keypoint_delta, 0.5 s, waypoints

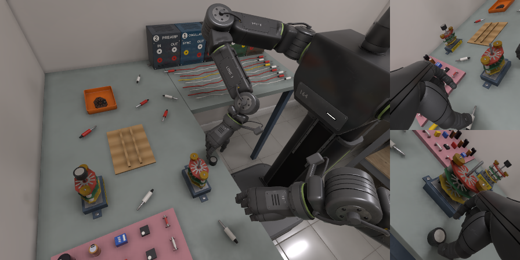R 123 558 410, -1 100 0, -82 0 -57, 31, tips 12 9 105, 13 69 105, 5 37 62, -9 33 55, -18 32 50. L 175 446 194, 0 97 25, 100 0 -1, 31, tips 13 -10 104, 13 -69 105, 5 -36 62, -9 -33 56, -18 -33 50. Base. Camera 619, 7 73 68, 100 -9 0

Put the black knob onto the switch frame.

R499503502504499501497499496t500500500i500503500m500500502r500500500l500500500 L500500500496500501505500501t500501500i500501500m500500500r500500500l500500500 B500500500
